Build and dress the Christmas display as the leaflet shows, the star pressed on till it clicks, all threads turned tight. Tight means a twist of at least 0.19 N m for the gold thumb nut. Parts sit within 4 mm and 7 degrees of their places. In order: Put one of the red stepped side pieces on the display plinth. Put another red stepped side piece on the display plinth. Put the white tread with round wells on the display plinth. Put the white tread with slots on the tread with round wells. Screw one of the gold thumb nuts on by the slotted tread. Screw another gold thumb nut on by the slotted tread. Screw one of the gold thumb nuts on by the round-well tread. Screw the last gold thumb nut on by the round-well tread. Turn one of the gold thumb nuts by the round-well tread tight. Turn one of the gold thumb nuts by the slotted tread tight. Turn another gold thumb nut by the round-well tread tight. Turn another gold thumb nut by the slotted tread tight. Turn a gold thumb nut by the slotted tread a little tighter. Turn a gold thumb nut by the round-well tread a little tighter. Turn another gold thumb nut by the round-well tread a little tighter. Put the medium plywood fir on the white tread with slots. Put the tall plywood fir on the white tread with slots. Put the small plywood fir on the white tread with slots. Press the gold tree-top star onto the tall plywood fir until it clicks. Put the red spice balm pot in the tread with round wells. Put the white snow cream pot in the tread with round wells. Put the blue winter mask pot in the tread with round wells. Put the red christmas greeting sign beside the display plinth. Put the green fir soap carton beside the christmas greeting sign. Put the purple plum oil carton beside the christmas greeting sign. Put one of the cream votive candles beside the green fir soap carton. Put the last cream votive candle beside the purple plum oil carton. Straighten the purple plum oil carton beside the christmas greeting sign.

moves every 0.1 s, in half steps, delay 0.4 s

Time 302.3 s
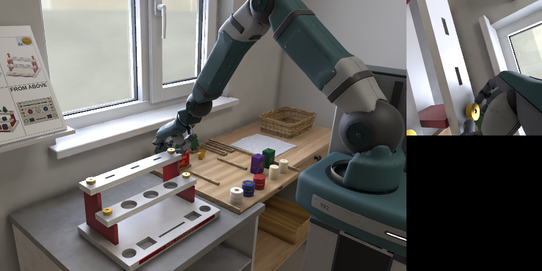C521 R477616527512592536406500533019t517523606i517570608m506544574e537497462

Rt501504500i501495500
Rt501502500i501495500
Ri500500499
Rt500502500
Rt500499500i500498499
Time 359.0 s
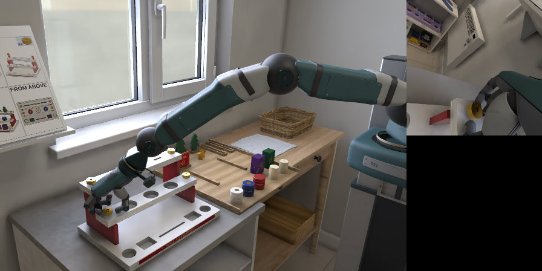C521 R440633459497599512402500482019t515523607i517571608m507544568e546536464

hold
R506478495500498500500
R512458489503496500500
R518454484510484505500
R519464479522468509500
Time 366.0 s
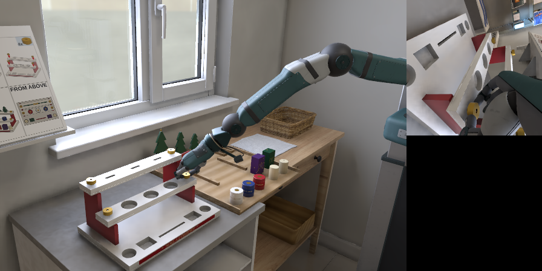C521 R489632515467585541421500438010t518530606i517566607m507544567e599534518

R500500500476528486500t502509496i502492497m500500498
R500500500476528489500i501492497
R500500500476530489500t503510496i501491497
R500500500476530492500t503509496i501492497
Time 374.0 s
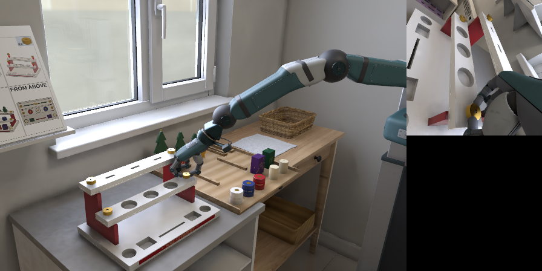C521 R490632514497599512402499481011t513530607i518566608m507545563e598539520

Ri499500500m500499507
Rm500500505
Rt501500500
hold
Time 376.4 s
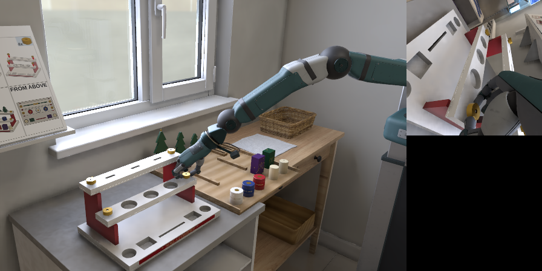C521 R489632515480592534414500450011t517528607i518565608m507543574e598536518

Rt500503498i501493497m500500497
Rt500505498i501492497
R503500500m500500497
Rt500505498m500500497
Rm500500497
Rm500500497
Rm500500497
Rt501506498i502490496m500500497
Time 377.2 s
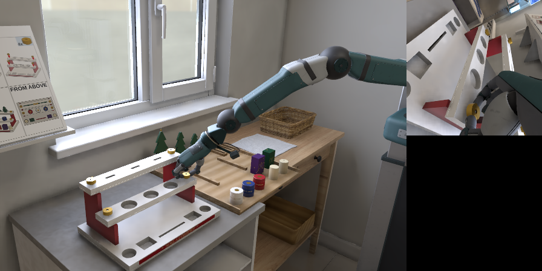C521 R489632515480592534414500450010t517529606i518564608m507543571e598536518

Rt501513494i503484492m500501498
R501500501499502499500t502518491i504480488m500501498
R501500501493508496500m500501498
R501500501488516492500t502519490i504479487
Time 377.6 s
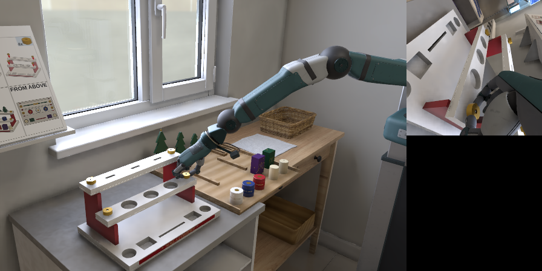C521 R489632515480592534414500450009t517530606i518564608m507543567e598536518

R503502500485518492500i503479488
R503502500485518492500i503479488
R504502502486520494500
R504502502485520495500
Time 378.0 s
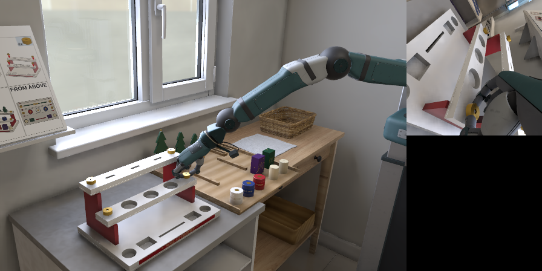C521 R489632515483594531411500453010t517530606i519564608m507544564e598537519

R503502503485520495500
R503502503486520494500t506520489m500501499
R503502503486520494500
R504504502485520495500
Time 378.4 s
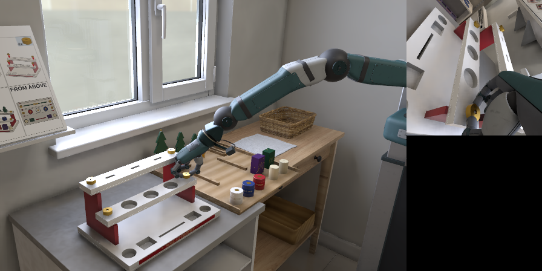C521 R489632514491597522406499466010t515530607i518564608m507545563e598538519

R504504502486520497500
R504504502486520497500
hold
hold
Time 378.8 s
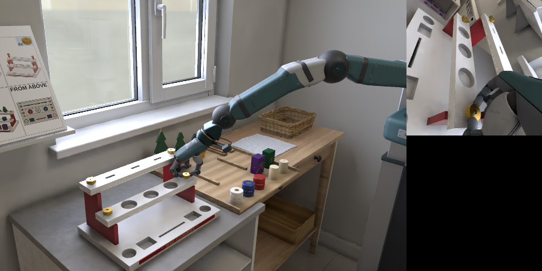C521 R490632514497599513402499480010t514529607i518564608m507545563e597539520

R504504502499502499500
hold
Rt507516492i503484492
Rt503506498i501494498
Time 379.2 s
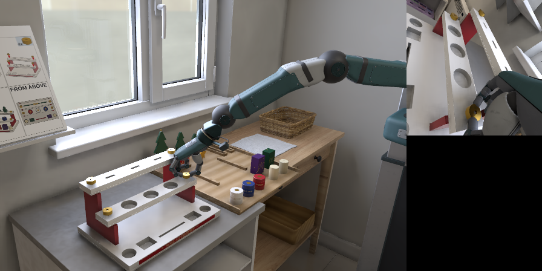C521 R490632514499600505401499490011t513529607i518564608m507546563e597540520

R504504502t500499500i500501500
Rt499497500i499503500
Rt499494501i499505500
Rt501493500i499506499m500499505
Rt503497499i499505499m500498507
Ri499502500m500498507
Rm500500506
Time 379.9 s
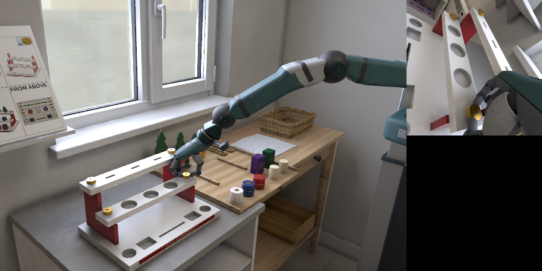C521 R490633514499600505400500490014t513527607i518566608m507546563e597540520

Ri500499500m500500505
Rt501500500
hold
hold
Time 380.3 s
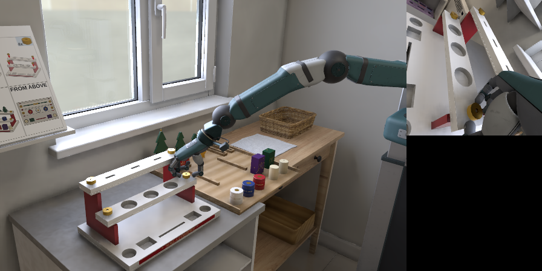C521 R490633514499600505400500491020t516523607i517571608m507543570e597540520

R504480496
R510460490
R522456482500498500500
R528464477500496500500
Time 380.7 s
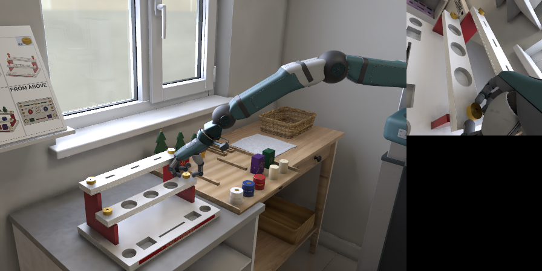C521 R490633514499600505400500491019t517523607i517571608m507543574e597540520

R518480484
R506494495
hold
hold
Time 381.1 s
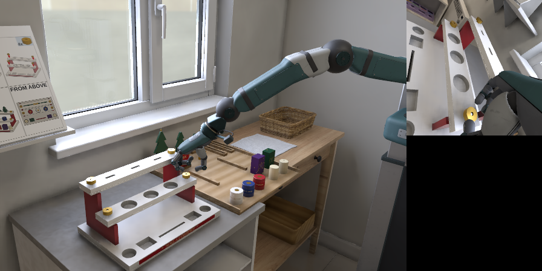C521 R493625511499600505401499489019t517523607i517571608m507543574e599532519

hold
Rt501498504i499504506
Rt501489513i498514515
Rt502477517i498527516
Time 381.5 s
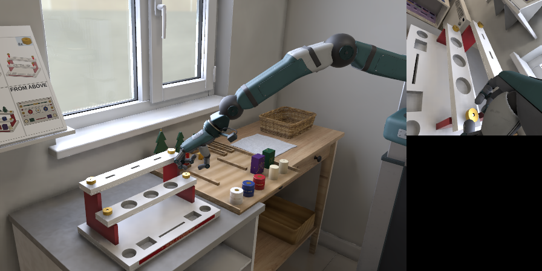C521 R495624510499600505401500489019t517523607i517571608m507543574e600527518

Rt498469512i500529509
Rt499476504
Rt498488499i501508499
Rt499496499
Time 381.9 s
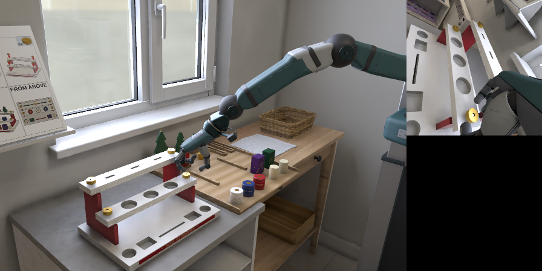C521 R495624510499600505401500489031t518517616i515581620m507543574e600527518

hold
R500490500t499509501i500494502
R501448504t499512501i499488502
R507408513500502500500t500513501i500489501
R525416548500508503500t500509500i500488500
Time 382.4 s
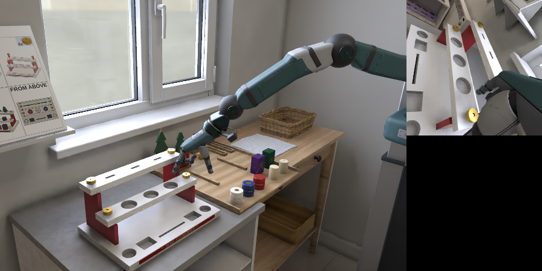C521 R495624510499600505401500489071t516489623i516606624m507543574e600527518

R539448584500514506500i500490499
R547476604498518507500i500488500
R551494611498520507500t500502498i500488500
R553500612500520506500t500509499i500487500
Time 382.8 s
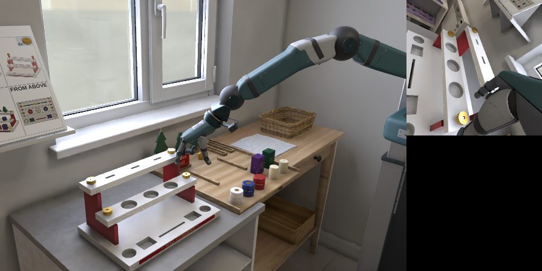C521 R495613511499600505401499489056t515498624i515595626m507543574e603520519

R552500615500520506500t500512500i500488500
R552500615501520507500t500512500i500489500
R551500614501522507500t500511500i500495500
R552502615501522507500t500510500i500496500
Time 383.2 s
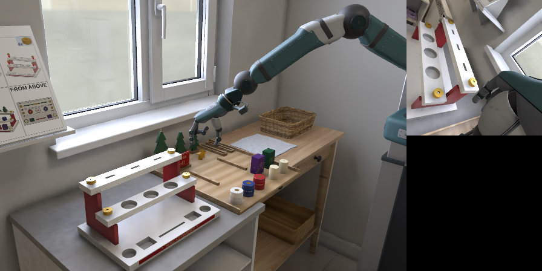C521 R505606532494600504400494502043t515504624i515581625m507543574e610506527

R554502617501522507500t500506500i500499500
R552500615501522507500t500506499i501490498m500500499
R552500615501524507500t500503500i500499500m499500500
R552500615501524507500t500509498i501492498m499500499
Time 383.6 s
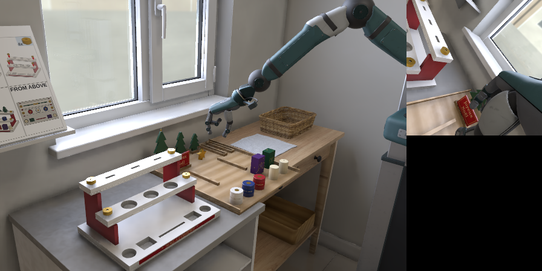C521 R516606556489599505402488518023t515518624i515568625m507543574e616500537

R554500614503522506500t501518495i502485495m500500497
R554500614504522507500t499500501i499504501m500500501
R554500614504522507500
R555500615504524507500
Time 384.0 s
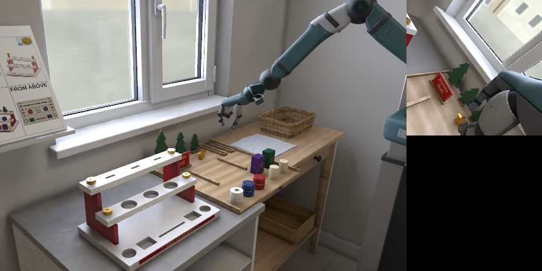C521 R527606580484598508408482534012t516526624i516562625m507543573e621497547

R554500617504524507500t500496501
R554502614504522507500
R551502605504520507500
R532500566503512503500
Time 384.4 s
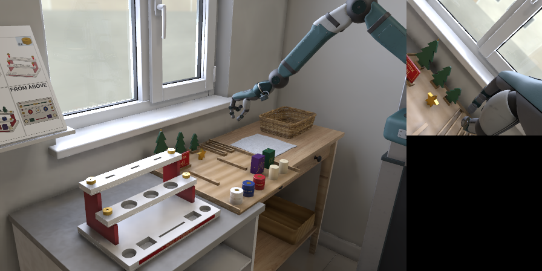C521 R539606604481597513416477549007t515531624i516562625m506543574e626497556

R512498524
R504500504
hold
hold
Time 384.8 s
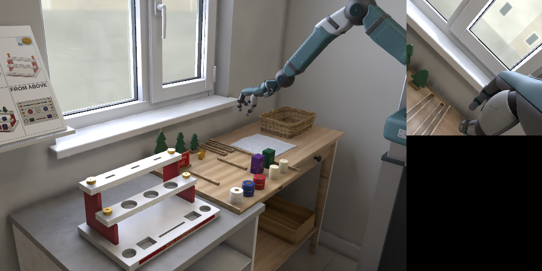C521 R550607628478596518427471562012t515527625i515566626m506544574e630500565

hold
B503500500
B511500500
B523500500
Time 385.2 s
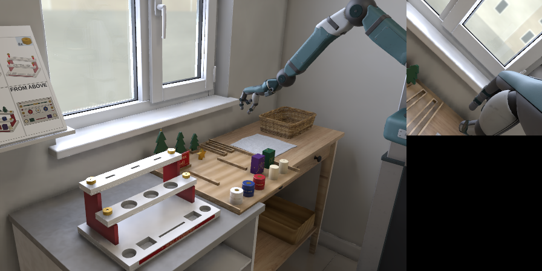C521 R551606632478596519428471563012t515527625i515566626m506544574e631500567

B536500500
B546500499
B554500499
B560500499
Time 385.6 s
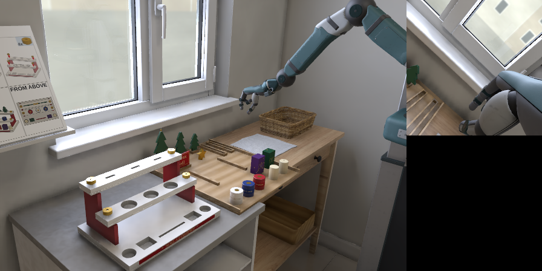C521 R550606631478596519428471563012t515527625i515566626m506544574e630500565

B563500499
B563500499
B561500499
B557500500
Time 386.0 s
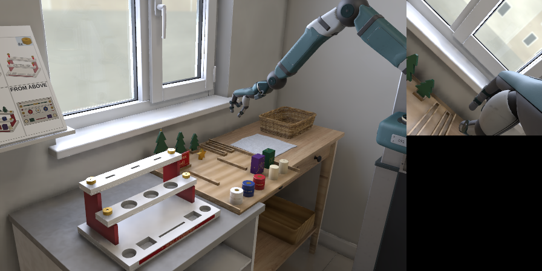C521 R537606617478596519428471563012t515527625i515566626m506544574e617500551

B549500500
B540500500
B529500499
B517500499
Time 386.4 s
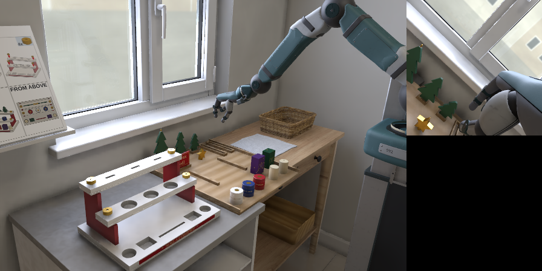C521 R518606597478596520428471563012t515527625i515566626m506544574e598500532

hold
hold
hold
hold
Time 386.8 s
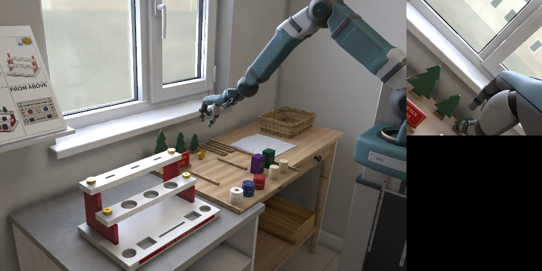C521 R505607583478596520428471563012t515527625i515566626m506544574e585500518

hold
hold
hold
hold
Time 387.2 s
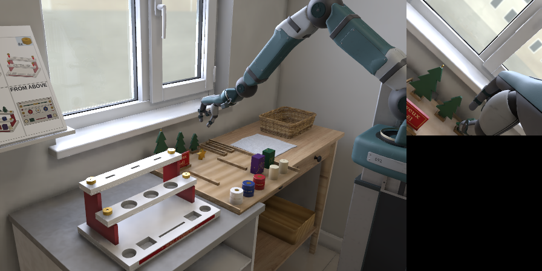C521 R505606583478596520428471563012t515527625i515566626m506544574e585500518

R462520533
R424540566
R411552578
R419546571
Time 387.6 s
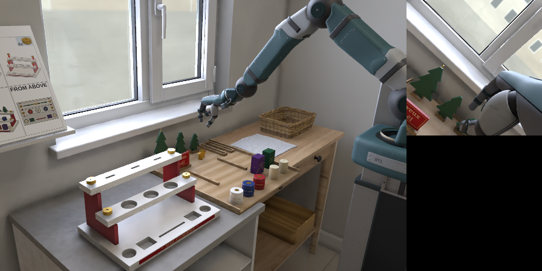C521 R505606583478596520428471563012t515527625i515566626m506544574e585500518

R452524542
R484506515
hold
hold
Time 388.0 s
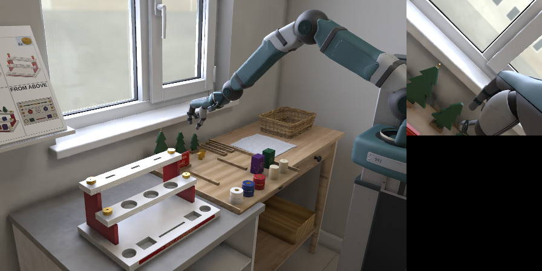C521 R492614594479596519428472563013t515527625i515566626m506544574e578515524

hold
hold
R485514514
R471530527
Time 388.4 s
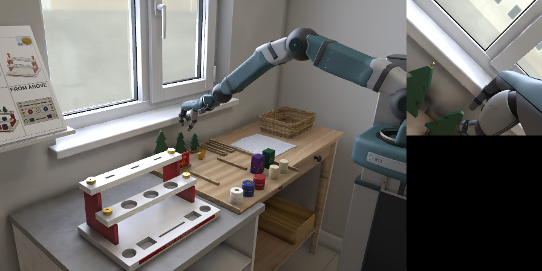C521 R486617600478596519428471563013t515527625i515566626m506544574e575525526

R475542523499500499500
R487544512497500497500
R496544504496500496500
R497542503493500493500
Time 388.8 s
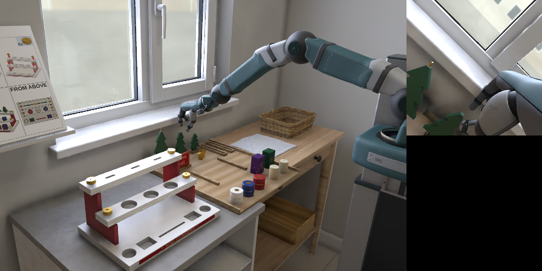C521 R483620603478596519428471563013t515527625i515566626m506544574e573531528

R497530503486500485500
R499516501484500480500
R500504500489500486500
hold
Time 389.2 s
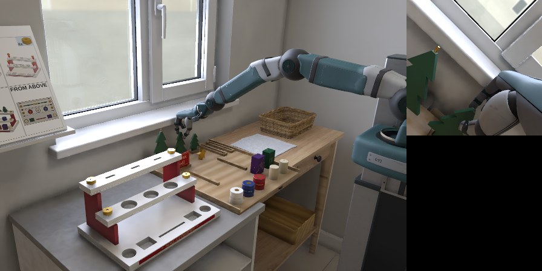C521 R481629604482597517427475564013t515527625i515566626m506544574e572540529

hold
R500498500500500500500t500507500i500494500
hold
Rt500507500i500493500
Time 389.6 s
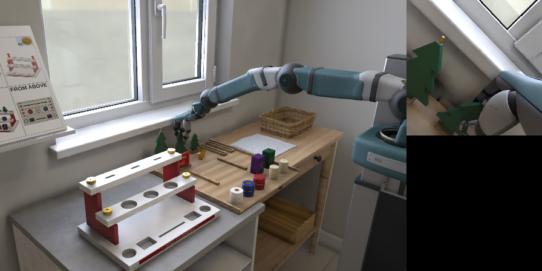C521 R481632604492599507425489565013t515527625i515566626m506544574e571551530

Rt500506500i501493500
Rt500506500i501493500
Rt500506500i501493500
Rt501503499i501496499
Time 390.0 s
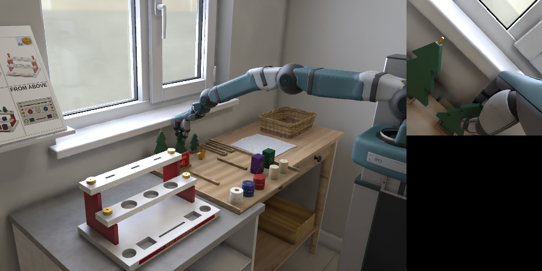C521 R481632604492599507425489565003t515534625i515560626m506544574e571552530

Rt501506497i501492497m500500498
Rt501511495i502489495m500500497
Rt501515495m500500497
Rm500500497
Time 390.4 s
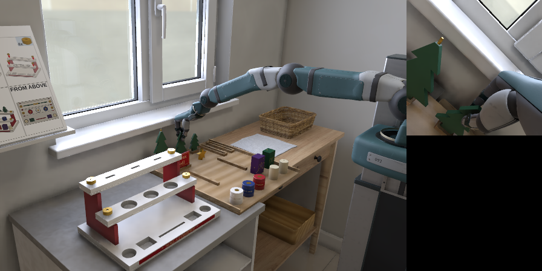C521 R481632604492599507425489565000t515537626i516556627m506544574e571551530

Rt501512496m500500497
Rm500500497
hold
Rm500500497
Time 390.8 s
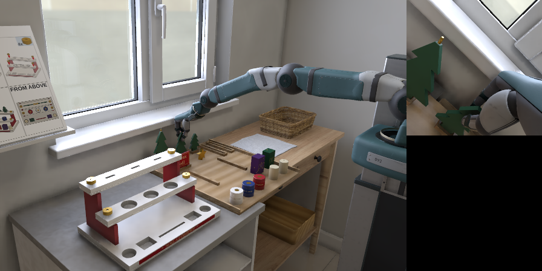C521 R481632604492599507425489566000t515537624i516555626m506544571e571552530

R501496499
R501478499
R504456496t501510497m500500497
R516436485
R531424474
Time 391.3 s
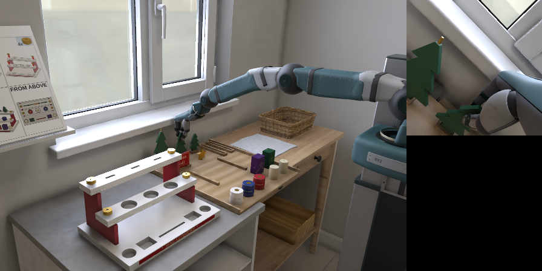C521 R481632604492599507425489566000t515538624i516556626m506544568e571552530

R545420460499500499500m500501498
R558424451
R567430443497502497500
R573436440
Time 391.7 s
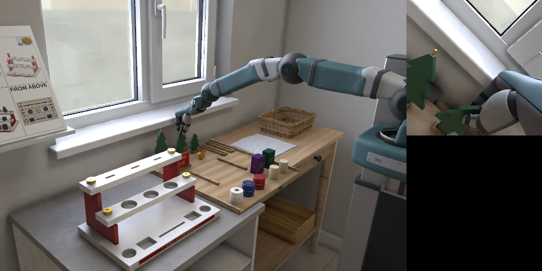C521 R483624603492599508425489565000t515538624i516555626m506544565e572540529

R573438440496502496500
R573440440
R573440440496502496500
R571438438
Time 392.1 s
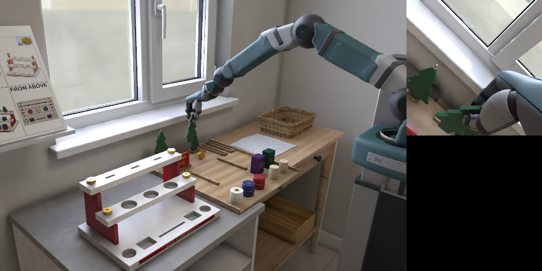C521 R496605591492599507426489566000t515538624i516555626m506545563e582506521

R571438439496502496500
R568444444
R542466466
R513490488497500497500
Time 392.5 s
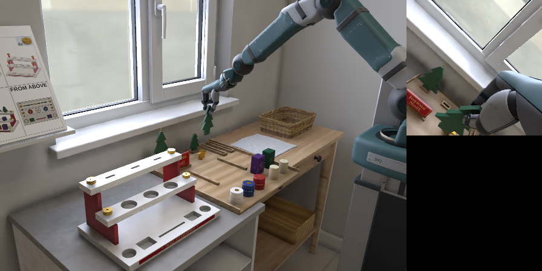C521 R510594580493600506426491567000t515538624i516555626m506545563e591491513

hold
hold
hold
B504500500
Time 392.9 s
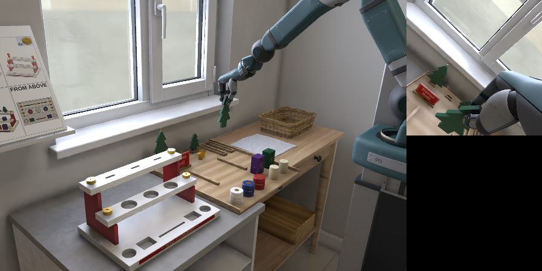C521 R524582568494600504427493568000t515538624i516555626m506545563e603479502

B512500500
B521500500
B530500500
B538500500
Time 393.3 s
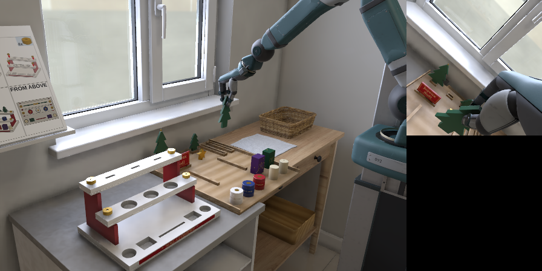C521 R524583568495600503427494568000t515538624i516555626m506545563e603479502

B545500500
Rt502511496 B551500500
B556500500
B561500499
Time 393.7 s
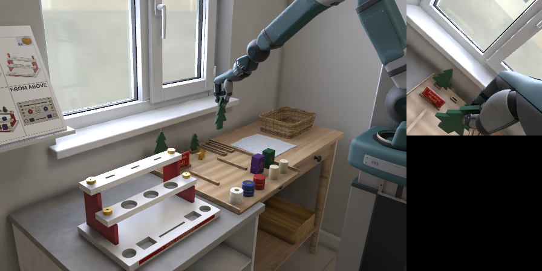C521 R518583562495600503427494568000t515538624i516555626m506545563e597479496

B565500499
B567500500
B569500500
B570500500
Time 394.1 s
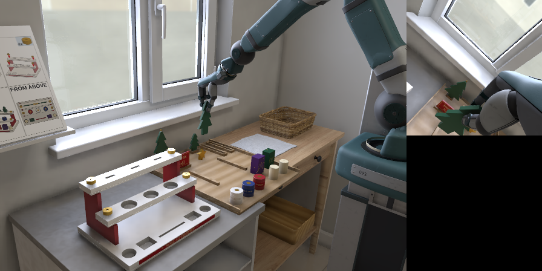C521 R500583544495600503427494568000t515538624i516555626m506545563e577479475

B569500500
B567500500
B564500500
B560500500
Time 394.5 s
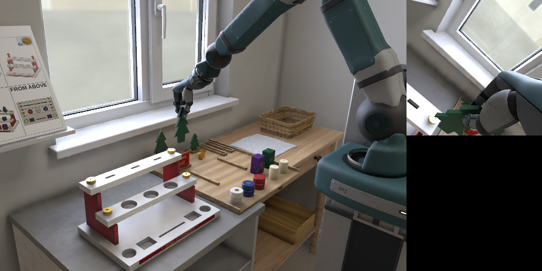C521 R483583525495600503427494568000t515538624i516555626m506545563e562479459

B554500500
B549500500
B542500500
B535500500
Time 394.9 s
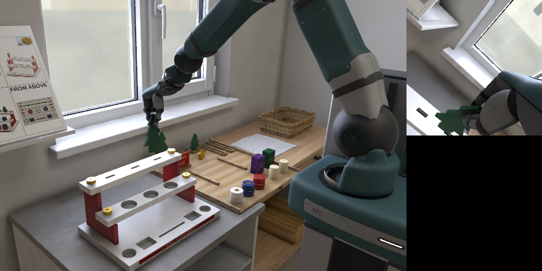C521 R460583501495600503427494568000t515538624i517555626m506545563e537479433

B527500500
B518500500
Rt503510497 B509500500
hold
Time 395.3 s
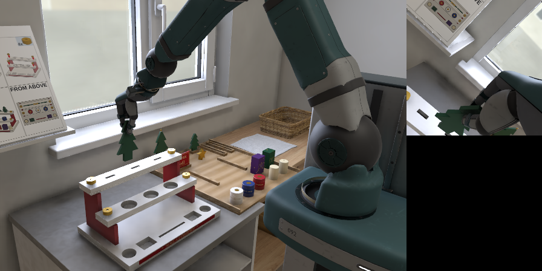C521 R446583486495600503427494568000t515538624i516555626m506545563e524479419

hold
hold
hold
R486526500499500499500
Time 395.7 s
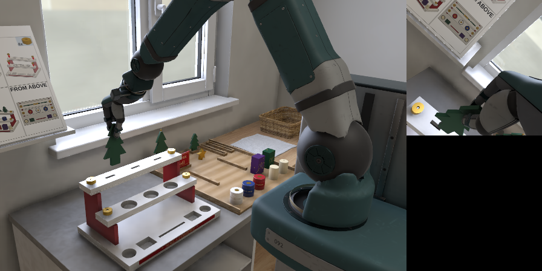C521 R441583481495600503427494568000t515538624i517555626m506545563e520479416

R473550501496498498500
R477544502
R490524501
hold
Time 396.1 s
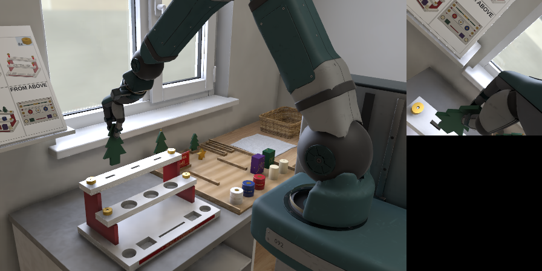C521 R441583481495600503427494568000t516537624i517555626m506545563e520479416

hold
R499500501
hold
hold
